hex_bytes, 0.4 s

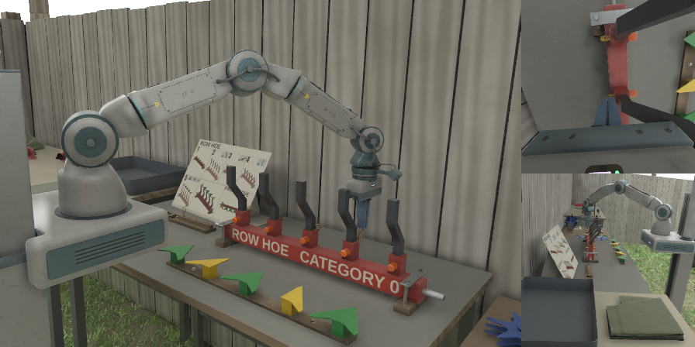R 277 388 1161, 1 100 -3, -65 -1 -76, 1. Base. Camera 552, 0 22 98, 100 -2 0

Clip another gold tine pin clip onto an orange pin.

7CE8178507D0802800FFF800800800
